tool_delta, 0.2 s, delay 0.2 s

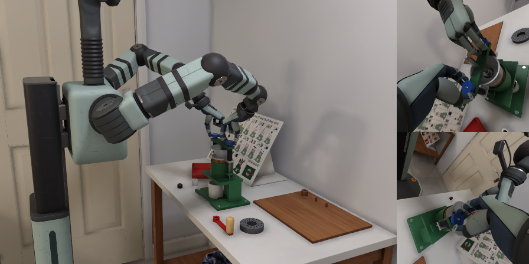R 115 366 1345, -1 100 0, -75 0 66, 27, tips 13 19 105, 20 58 106, 4 58 106, -8 35 48. L 66 366 1450, 0 100 0, -99 0 12, 26, tips 13 -20 104, 20 -59 106, 5 -58 105, -8 -35 48. Base. Camera 609, 0 24 97, 100 0 0

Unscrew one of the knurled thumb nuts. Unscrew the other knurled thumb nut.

R501501500499501605515t500493500i500508500m500507500r500499505 L501500500500500605514t500507500i500493500m500492500r500501505 B500500500
